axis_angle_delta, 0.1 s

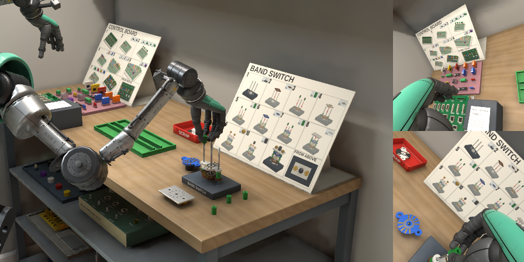R 285 -673 984, 0 0 -100, 92 -40 0, 4, tips 15 36 125, 21 55 126, 4 54 126, -13 48 122, -28 50 109. L 506 -67 1127, 0 0 -100, -100 0 0, 96, tips 15 12 123, 21 -106 124, 4 -106 125, -13 -107 122, -28 -104 102. Base. Camera -1091 -1107 1525, 89 30 -34, 32 -95 1

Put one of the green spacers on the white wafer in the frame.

right position: 0.0 0.0 -0.1; gripper: 0.0; thumb: 0.0 0.9 -0.3; index: -0.1 -0.5 -0.2; middle: 0.0 -0.5 -0.2; ring: 0.0 0.0 0.0; little: 0.0 0.0 0.0
left position: 0.0 0.0 0.0
base: 0.0 0.0 0.0
